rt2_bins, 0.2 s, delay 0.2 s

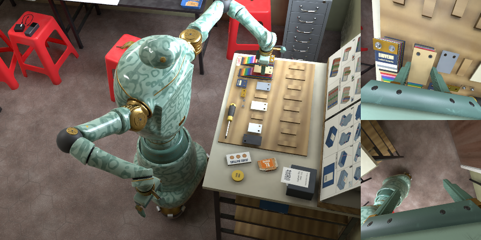R 317 -474 228, 0 0 -100, 0 -100 0, 110. L 365 488 70, -1 0 -100, 29 -96 0, 51. Base. Camera 871 -901 1701, -36 45 -82, 85 51 -9

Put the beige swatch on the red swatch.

0 128 128 128 128 128 128 0 128 128 122 128 128 128 157 128 128 128
